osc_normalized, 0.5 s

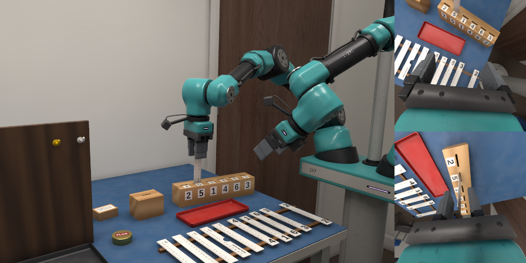R 796 -124 157, 0 -1 -100, -13 -99 1, 32. L 703 89 200, 21 -67 -71, -96 -26 -3, 94. Camera 1445 767 434, -58 -79 -19, -81 59 1

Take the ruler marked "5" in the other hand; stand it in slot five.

[0.000, 0.000, 0.419, 0.000, 0.000, 0.000, -0.49, 0.000, 0.000, 0.000, 0.000, 0.000, 0.000, -1.00]
